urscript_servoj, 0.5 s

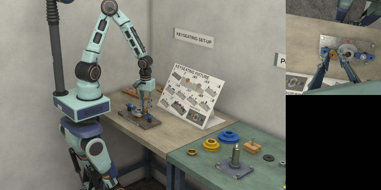R joints -16 24 -50 138 38 31 -89, 307 -155 96, 1 0 -100, -41 91 0, 31. Torso joints 426. Base. Camera -878 -1655 988, 56 73 -39, 79 -62 -1
servoj([-0.2756, 0.4169, -0.8691, 2.4112, 0.6548, 0.5420, -1.5542])
rq_move(198)
set_torso([0.426])
set_base([0.000, 0.000, 0.0000])

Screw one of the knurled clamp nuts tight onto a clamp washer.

servoj([-0.4931, 0.5725, -1.1343, 2.4086, 0.8941, 0.6791, -0.6769])
rq_move(204)
set_base([0.000, 0.000, 0.0001])
